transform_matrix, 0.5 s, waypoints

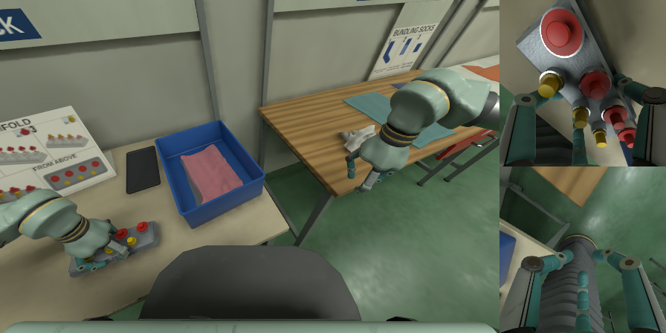R 395 -301 218, 0 0 -100, -85 -52 0, 35, tips 0 -25 147, 22 13 147, -22 13 146. L 265 408 49, 0 0 -100, 93 37 0, 71, tips 0 58 146, 23 -28 144, -26 -26 145. Base. Head 0 48. Camera 104 2 604, 67 0 -75, 0 -100 0
right matrix: 0.519 -0.855 0.001 0.395 -0.855 -0.519 0.004 -0.301 -0.003 -0.003 -1.000 0.218; gripper: 0.035; thumb: 0.000 -0.025 0.147; index: 0.022 0.013 0.147; middle: -0.022 0.013 0.146
left matrix: -0.372 0.928 -0.001 0.265 0.928 0.372 0.002 0.408 0.003 0.000 -1.000 0.049; gripper: 0.071; thumb: 0.000 0.058 0.146; index: 0.023 -0.028 0.144; middle: -0.026 -0.026 0.145
base: 0.000 0.000 0.000
head: 0.001 0.838

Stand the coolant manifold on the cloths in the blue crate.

right matrix: 0.519 -0.855 0.002 0.395 -0.855 -0.519 0.006 -0.302 -0.004 -0.005 -1.000 0.218; middle: -0.022 0.013 0.147
left matrix: -0.371 0.929 0.004 0.265 0.929 0.371 0.004 0.407 0.002 0.006 -1.000 0.063; gripper: 0.056; thumb: 0.000 0.022 0.140; index: 0.009 -0.002 0.135; middle: -0.011 -0.007 0.138
